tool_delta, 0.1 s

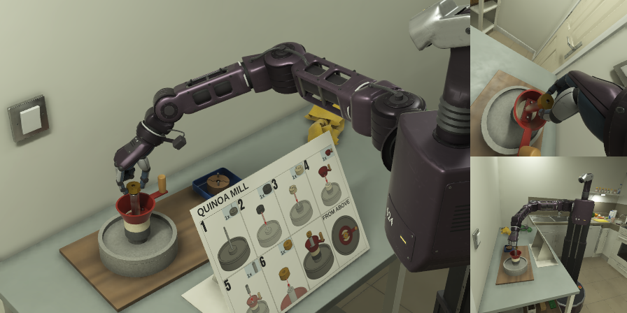R -217 978 1304, 1 100 0, -91 1 -42, 15, tips 10 20 104, 14 58 105, 5 37 59, -8 33 52, -17 33 47. Base. Camera 1175, 0 57 82, 100 -1 0

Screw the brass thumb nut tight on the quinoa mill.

R501500500500501540485t505520494i502479493m500500497r500500498l500500499 B500500500
